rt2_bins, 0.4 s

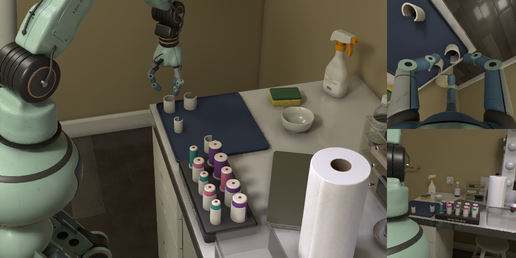R 366 283 92, 0 -1 -100, -36 93 -1, 52, tips 0 -34 146, 29 17 146, -29 17 147. Base. Camera 88 -1325 1101, 17 79 -58, 98 -22 0

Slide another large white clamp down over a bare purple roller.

0 128 129 123 126 128 127 163 128 128 128 128 128 128 128 128 128 128 128 128
